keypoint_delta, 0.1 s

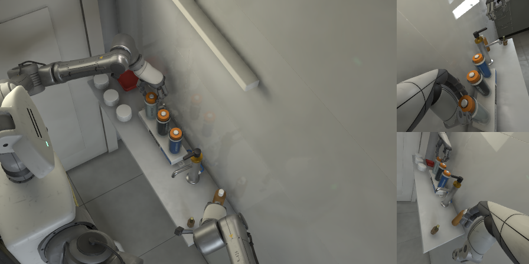R 145 1418 490, 0 100 0, 30 0 95, 60, tips 12 13 134, 26 88 135, 7 89 135, -11 43 71. L -54 1432 978, 0 100 0, -95 0 30, 36, tips 14 -23 134, 26 -74 136, 7 -75 135, -11 -45 64. Base. Camera 1600, 7 86 50, 100 -8 0

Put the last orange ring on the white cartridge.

R500500500499500496501500505t500500500i500500500m500500500r500500500 L500500500504501500495501502t500500500m500500500r500500500 B500500500
